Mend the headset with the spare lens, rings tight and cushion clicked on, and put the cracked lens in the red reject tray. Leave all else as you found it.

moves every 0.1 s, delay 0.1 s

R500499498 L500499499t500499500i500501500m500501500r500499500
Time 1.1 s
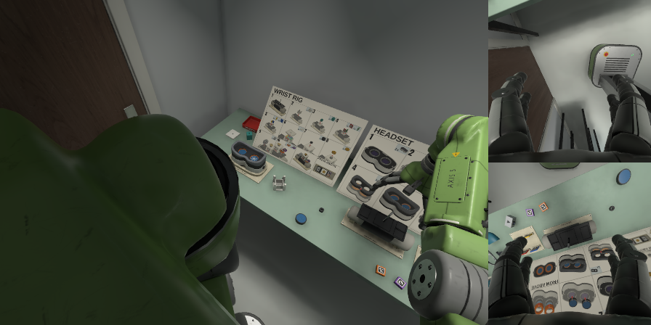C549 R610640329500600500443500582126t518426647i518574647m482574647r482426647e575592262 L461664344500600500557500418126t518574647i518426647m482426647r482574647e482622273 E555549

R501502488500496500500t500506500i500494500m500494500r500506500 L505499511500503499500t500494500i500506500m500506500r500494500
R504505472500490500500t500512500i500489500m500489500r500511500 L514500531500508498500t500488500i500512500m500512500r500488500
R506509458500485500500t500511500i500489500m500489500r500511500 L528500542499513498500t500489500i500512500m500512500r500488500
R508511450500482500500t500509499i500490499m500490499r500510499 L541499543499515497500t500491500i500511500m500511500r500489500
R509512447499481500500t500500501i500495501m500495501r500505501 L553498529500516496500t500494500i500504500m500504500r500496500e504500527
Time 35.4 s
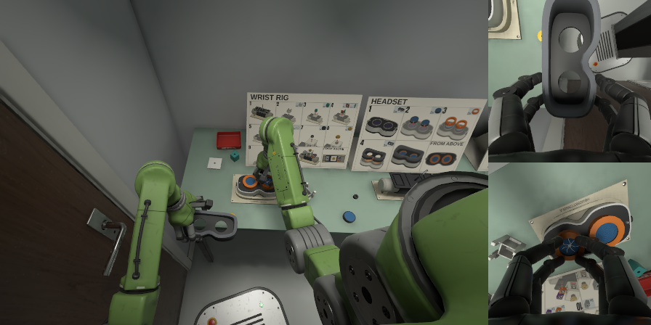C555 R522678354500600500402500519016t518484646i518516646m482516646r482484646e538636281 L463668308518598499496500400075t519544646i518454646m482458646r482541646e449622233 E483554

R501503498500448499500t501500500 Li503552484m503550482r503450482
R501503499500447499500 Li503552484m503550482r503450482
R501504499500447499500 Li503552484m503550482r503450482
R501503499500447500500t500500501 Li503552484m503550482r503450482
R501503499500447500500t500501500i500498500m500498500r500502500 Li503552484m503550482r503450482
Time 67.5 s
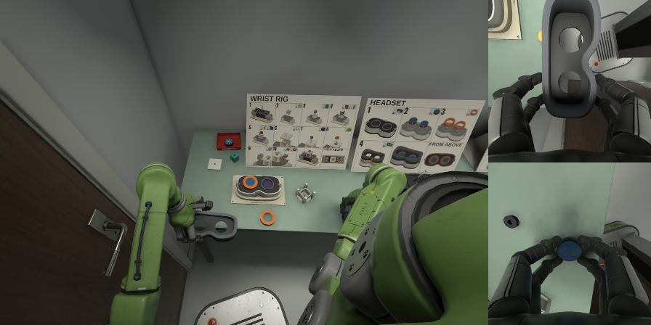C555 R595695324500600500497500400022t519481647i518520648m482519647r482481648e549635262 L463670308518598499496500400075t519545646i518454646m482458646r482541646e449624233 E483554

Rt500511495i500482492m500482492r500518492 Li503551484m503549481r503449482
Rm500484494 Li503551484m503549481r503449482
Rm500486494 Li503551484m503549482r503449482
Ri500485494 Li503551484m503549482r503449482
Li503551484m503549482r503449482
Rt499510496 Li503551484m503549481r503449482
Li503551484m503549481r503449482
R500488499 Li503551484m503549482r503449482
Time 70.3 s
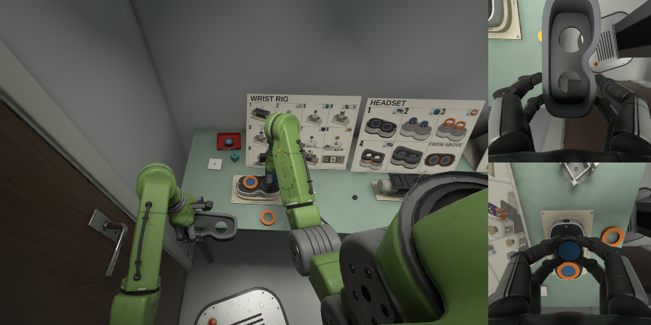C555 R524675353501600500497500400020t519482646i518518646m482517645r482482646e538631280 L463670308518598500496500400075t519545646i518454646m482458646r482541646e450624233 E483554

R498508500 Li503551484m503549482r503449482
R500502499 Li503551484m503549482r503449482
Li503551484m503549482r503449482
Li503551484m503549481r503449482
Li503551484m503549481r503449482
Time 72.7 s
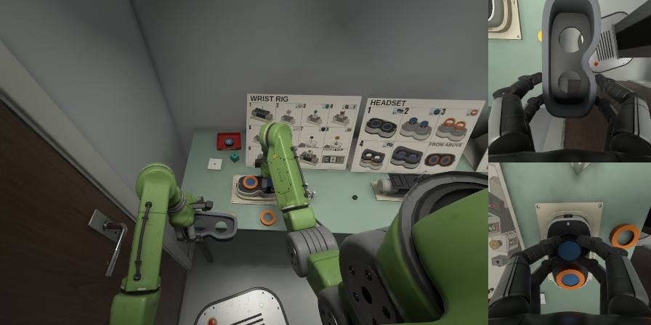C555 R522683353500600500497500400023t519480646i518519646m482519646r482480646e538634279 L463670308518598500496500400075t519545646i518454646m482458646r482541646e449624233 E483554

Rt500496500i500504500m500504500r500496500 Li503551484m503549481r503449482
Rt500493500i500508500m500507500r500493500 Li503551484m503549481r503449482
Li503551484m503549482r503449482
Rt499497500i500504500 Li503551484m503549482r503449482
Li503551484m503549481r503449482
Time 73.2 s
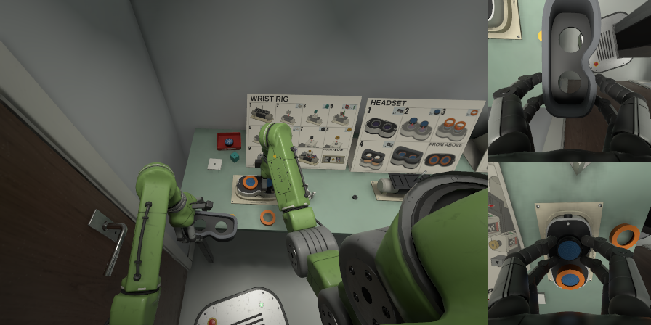C555 R522683353500600500497500400038t519473646i518527646m482526646r482473646e538634279 L463670308518598499496500400075t519545646i518454646m482458646r482541646e449624233 E483554

R500493499 Li503551484m503549481r503449482
R500485500 Li503551484m503549481r503449482
R500485500 Li503551484m503549482r503449482
R500491499 Li503551484m503549482r503449482
Li503551484m503549481r503449482
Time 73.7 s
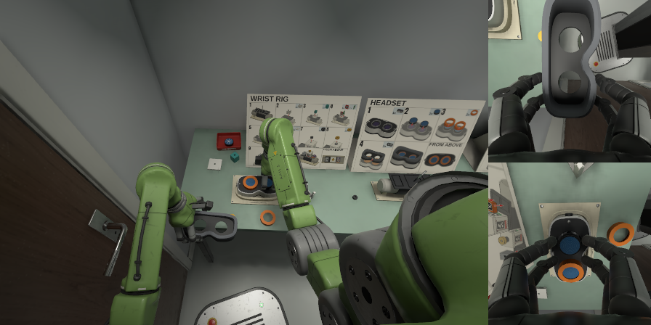C555 R522678354500600500497500400038t518473646i518527646m482526646r482473646e538632280 L463670308518598499496500400075t519545646i518454646m482458646r482541646e449624233 E483554

Li503551484m503549481r503449482
Li503551484m503549481r503449482
Li503551484m503549482r503449482
Li503551484m503549482r503449482
Li503551484m503549481r503449482
Rt500498500i500502500m500503500r500498500 Li503551484m503549481r503449482
R500495493500497500500t500492500i500508500m500508500r500492500 Li503551484m503549481r503449482
R500490485500492500500 Li503551484m503549482r503449482
R499491477500485500500m500506500 Li503551484m503549482r503449482
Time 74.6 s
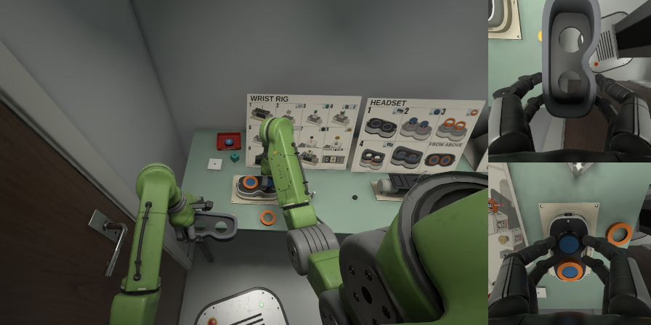C555 R522677351500600500500500400046t518469646i518531646m482531646r482469646e538631277 L463670308518598499496500400075t519545646i518454646m482458646r482541646e449624232 E483554

R497496470500479500500 Li503551484m503549481r503449482
R497499463500476500500 Li503551484m503549481r503449482
R498500457500474500500 Li503551484m503549481r503449482
R500506456499477500500t500500501 Li503551484m503549482r503449482
R501514460499481499500 Li503551484m503549482r503449482
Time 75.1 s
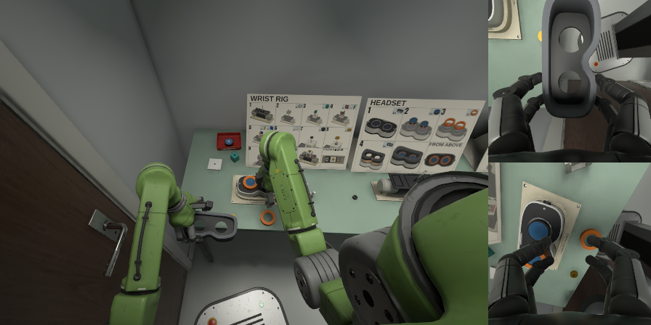C555 R521675335500600501537501407053t518465646i518534646m482534646r482465646e541631263 L463670308518598499496500400075t519545646i518454646m482458646r482541646e449624233 E483554

R501520473499488500500 Li503551484m503549481r503449482
R501523488 Li503551484m503549481r503449482
R500518498 Li503551484m503549481r503449482
R500509500500500500500 Li503551484m503549482r503449482
Li503551484m503549482r503449482
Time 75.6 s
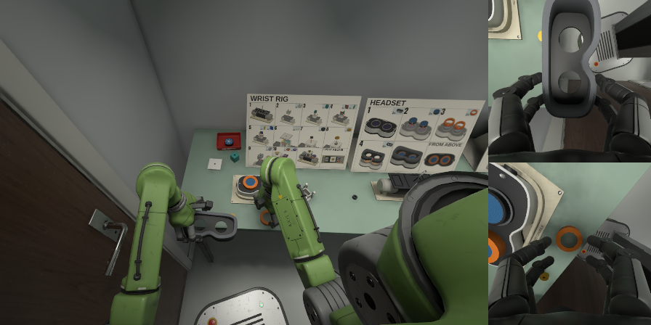C555 R521685324500600500553500415053t518465647i518535646m482535646r482465646e544634252 L463670308518598500496500400075t519545646i518454646m482458646r482541646e449624233 E483554

Li503551484m503549481r503449482
Li503551484m503549481r503449482
R500500499 Li503551484m503549481r503449482
Li503551484m503549482r503449482
Li503551484m503549482r503449482
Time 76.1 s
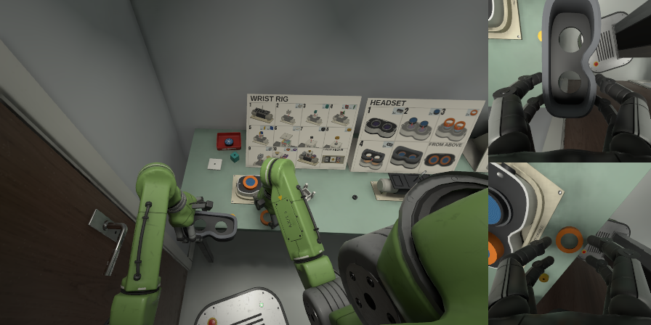C555 R521685324500600500553500415053t518465647i518535646m482535646r482465646e544635251 L463670308518598500496500400075t519545646i518454646m482458646r482541646e449624233 E483554

Li503551484m503549481r503449482
R500505499 Li503551484m503549481r503449482
R500512499 Li503551484m503549481r503449482
R500516499 Li503551484m503549482r503449482
R500517499 Li503551484m503549482r503449482
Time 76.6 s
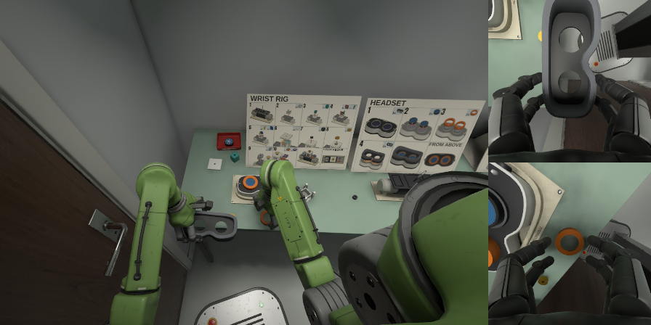C555 R521689324500600500554500416053t518465647i518535646m482535646r482465646e544636251 L463670308518598500496500400075t519545646i518454646m482458646r482541646e449624233 E483554

R500515499 Li503551484m503549481r503449482
R500511500 Li503551484m503549481r503449482
R500506499 Li503551484m503549481r503449482
Li503551484m503549481r503449482
Li503551484m503549482r503449482
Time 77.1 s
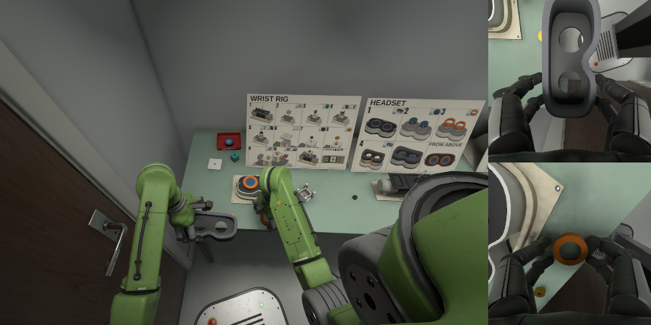C555 R521696324500600500553500415053t518465647i518535646m482535646r482465646e545638251 L463670308518598499496500400075t519545646i518454646m482458646r482541646e449624233 E483554

Li503551484m503549482r503449482
Rt500502500i500499501m500499501r500501501 Li503551484m503549481r503449482
Rt500507500i500494501m500494501r500506501 Li503551484m503549481r503449482
Rt500512499i500488500m500488500r500512500 Li503551484m503549481r503449482
Rt500512500i500488500m500488500r500512500 Li503551484m503549481r503449482
Rt500503499i500496499m500497499r500503499 Li503551484m503549482r503449482
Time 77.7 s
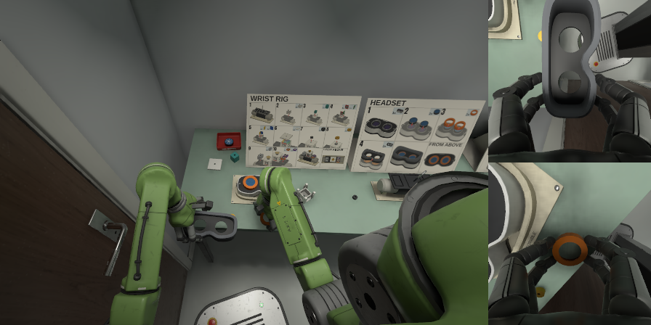C555 R521695324500600500553500415041t518472647i518529647m482529647r482472647e545638251 L463670308518598499496500400075t519545646i518454646m482458646r482541646e449624233 E483554

Rt500509497i500488496m500488496r500510496 Li503551484m503549482r503449482
Rt500512496i500482494m500482494r500515495 Li503551484m503549481r503449482
Rt500513496m500483495r500515495 Li503551484m503549481r503449482
Rr500515496 Li503551484m503549481r503449482
Rm500485496 Li503551484m503549481r503449482
Rt500513496i500482494m500483495r500516495 Li503551484m503549481r503449482
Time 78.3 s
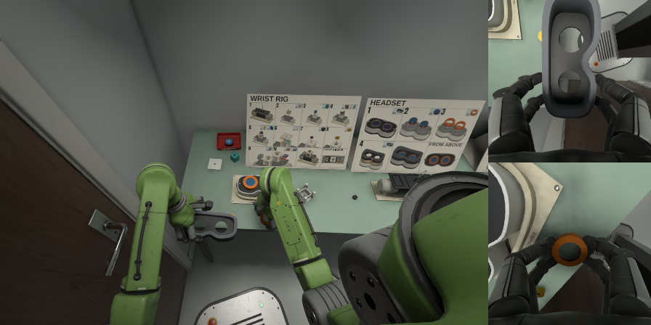C555 R521695324500600500553500415040t518472646i518528646m482528646r482473646e545638251 L463670308518598499496500400075t519545646i518454646m482458646r482541646e449624233 E483554

Rt500516495i500478493m500479494r500520494 Li503551484m503549481r503449482
R500490499t500517494i500476492m500477492r500522493 Li503551484m503549482r503449482
R500476499 Li503551484m503549482r503449482
R500465499t500514495i500479493m500480494r500519494 Li503551484m503549481r503449482
R500458500t499516495i500477492m500478493r500521493 Li503551484m503549481r503449482
R500461513i500476492r500522493 Li503551484m503549481r503449482
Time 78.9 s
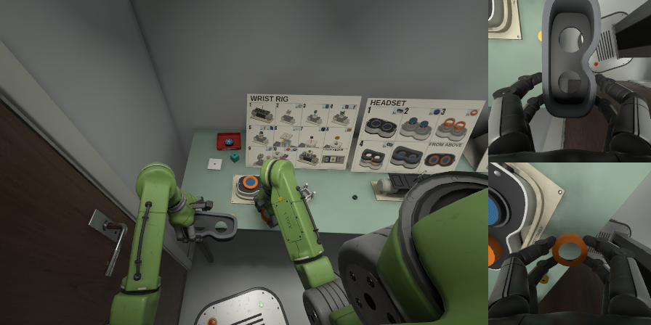C555 R521682324500600501553501415039t519473646i518528646m482527646r482473646e544634252 L463670308518598499496500400075t519545646i518454646m482458646r482541646e449624233 E483554

R499470532 Li503551484m503549481r503449482
R499481542 Li503551484m503549481r503449482
R502492541 Li503551484m503549481r503449482
R503499540 Li503551484m503549482r503449482
R503502539 Li503551484m503549482r503449482
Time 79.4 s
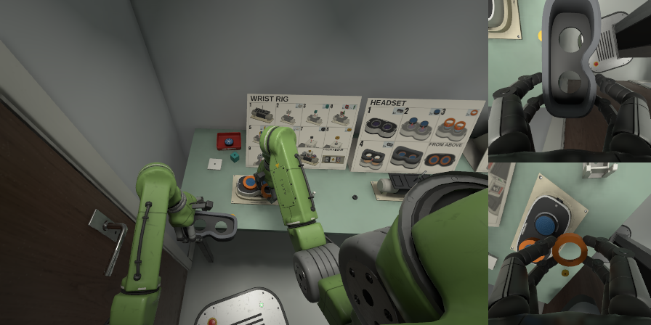C555 R522673342500600499553499415039t518473646i518528646m482527646r482473646e540629267 L463670308518598499496500400075t519545646i518454646m482458646r482541646e449624233 E483554

R502507529 Li503551484m503549481r503449482
R501515516 Li503551484m503549481r503449482
R501515506 Li503551484m503549481r503449482
R500508501 Li503551484m503549481r503449482
Li503551484m503549481r503449482
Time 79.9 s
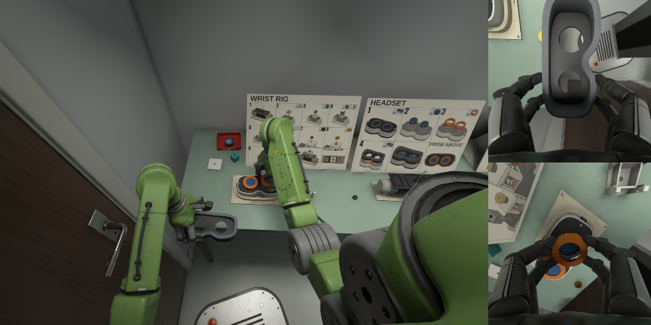C555 R522679353500600499553500415039t518473646i518528646m482527646r482473646e538630279 L463670308518598500496500400075t519545646i518454646m482458646r482541646e449624233 E483554

R500500499 Li503551484m503549481r503449482
Li503551484m503549481r503449482
Li503551484m503549481r503449482
Li503551484m503549481r503449482
Li503551484m503549481r503449482
Li503551484m503549481r503449482
R500501499 Li503551484m503549481r503449482
R500503499 Li503551484m503549481r503449482
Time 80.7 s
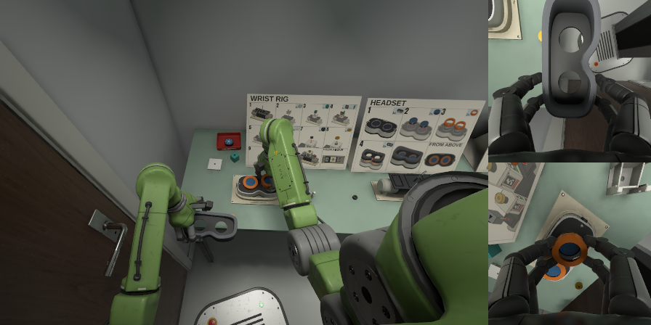C555 R522679353500600500553500415039t518473646i518528646m482527646r482473646e538630279 L463670308518598499496500400075t519545646i518454646m482458646r482541646e449624233 E483554

R500505499 Li503551484m503549481r503449482
R499506499 Li503551484m503549481r503449482
R499505499 Li503551484m503549481r503449482
R500505499 Li503551484m503549481r503449482
Li503551484m503549481r503449482
